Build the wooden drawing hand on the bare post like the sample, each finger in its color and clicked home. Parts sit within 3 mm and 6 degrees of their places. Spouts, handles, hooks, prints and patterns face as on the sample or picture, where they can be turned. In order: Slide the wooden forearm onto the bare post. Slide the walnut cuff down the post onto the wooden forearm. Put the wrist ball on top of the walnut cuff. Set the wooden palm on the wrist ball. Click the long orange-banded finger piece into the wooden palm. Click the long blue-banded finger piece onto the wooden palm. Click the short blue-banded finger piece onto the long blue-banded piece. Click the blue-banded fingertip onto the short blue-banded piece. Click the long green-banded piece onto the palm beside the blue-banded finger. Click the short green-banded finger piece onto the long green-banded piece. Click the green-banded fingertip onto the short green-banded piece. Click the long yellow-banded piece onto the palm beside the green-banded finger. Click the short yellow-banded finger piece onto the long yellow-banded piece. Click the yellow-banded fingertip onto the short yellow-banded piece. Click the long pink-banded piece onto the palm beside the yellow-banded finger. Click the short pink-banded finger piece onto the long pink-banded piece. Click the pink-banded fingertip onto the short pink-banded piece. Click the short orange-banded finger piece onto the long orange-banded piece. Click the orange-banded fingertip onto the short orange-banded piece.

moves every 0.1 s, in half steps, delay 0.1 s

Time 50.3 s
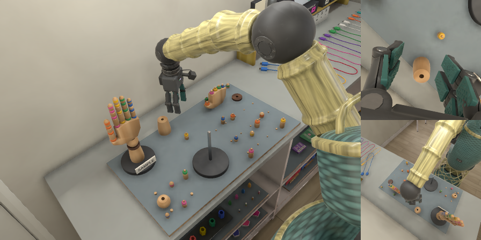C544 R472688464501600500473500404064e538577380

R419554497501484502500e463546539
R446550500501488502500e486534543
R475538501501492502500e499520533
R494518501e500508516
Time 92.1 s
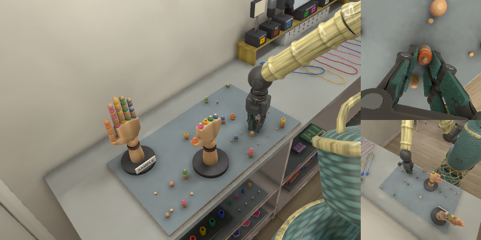C544 R553716456500600500587500450021e624575408

hold
hold
R499482498
R501462495
R504442476500504500500
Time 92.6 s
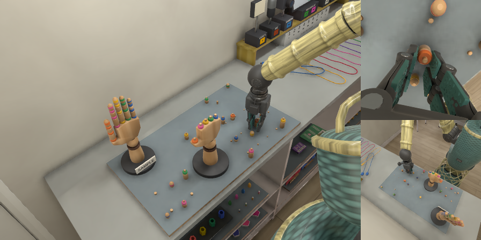C544 R553712456500600500587500450021e626574406

R504428456500506500500
R493420441500508500500
R478418436499510498500
R469424441497508499500
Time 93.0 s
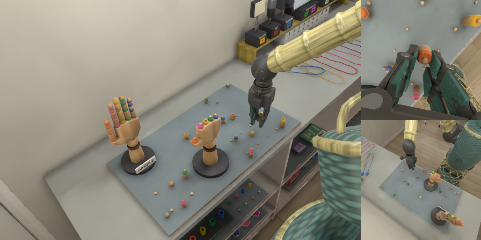C544 R552696444500600501583501445021e631566391

R464432447497508499500e513484459
R459434448498508501500e546512498
R453430445498508501500e557526521
R444428443498508501500e543526528
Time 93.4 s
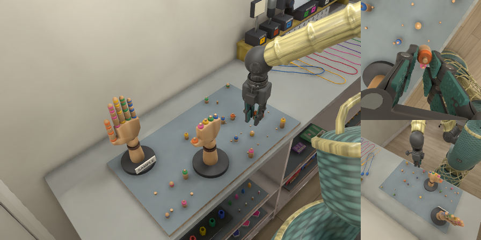C544 R543680433500600500580500440021e638566387

R437428442498510501500e523528535
R433432440497510499500e510528543
R432436441497508499500e496528551
R428438443498508501500e482528555
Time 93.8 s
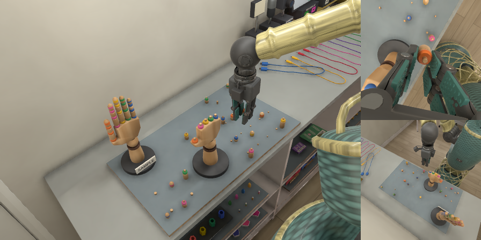C544 R530665420500600500576500435021e640571395

R422442444498510501500e467526557
R416450446498510501500e450526560
R412458448498508501500e434522556
R406474452498508501500e417502529
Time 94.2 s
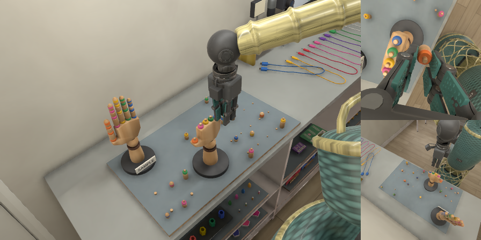C544 R513654408500600501571500430021e630575406

R400494458498510501500e400484504
R404524472498510501500
R421556494498508501500
R448566506499508503500
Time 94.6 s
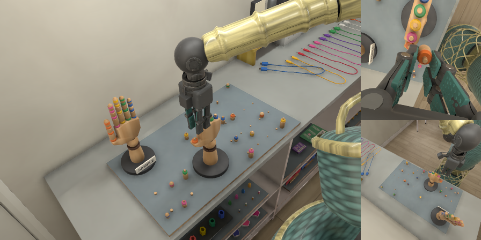C544 R494658403501600500566499425021e609572407

R471554510
R485532507501502502500
hold
R498504501
